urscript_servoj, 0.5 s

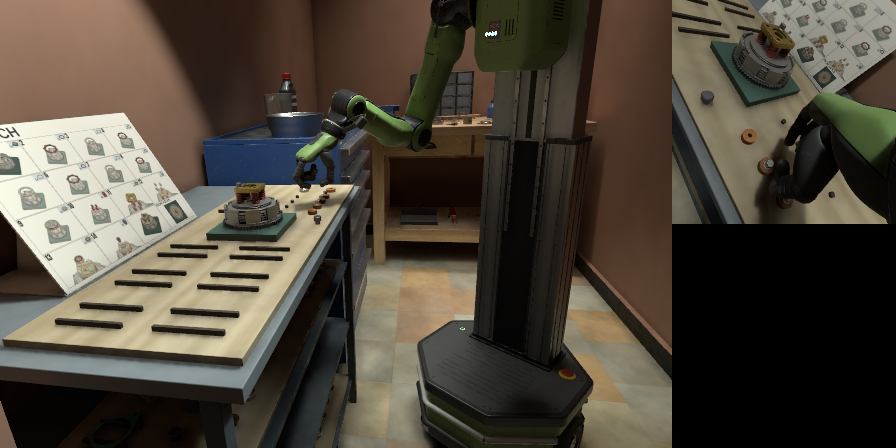R joints 8 13 108 -82 23, 513 -256 881, -1 0 -100, 94 -35 -1, 11, tips 17 29 106, 18 65 108, 6 43 74, -10 40 66. Torso joints 761. Base. Camera 1144 554 1121, -62 -72 -31, -75 66 -5
servoj([0.1318, 0.2350, 1.8918, -1.4273, 0.3969])
rq_move(226)
set_thumb([0.017, 0.029, 0.106])
set_index([0.018, 0.065, 0.108])
set_middle([0.006, 0.043, 0.074])
set_ring([-0.010, 0.040, 0.066])
set_torso([0.761])
set_base([0.000, 0.000, 0.0000])

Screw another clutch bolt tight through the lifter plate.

servoj([0.1023, 0.2215, 1.7768, -1.2772, 0.3781])
rq_move(227)
set_thumb([0.017, 0.028, 0.106])
set_ring([-0.010, 0.040, 0.065])
set_base([0.000, 0.000, 0.0003])
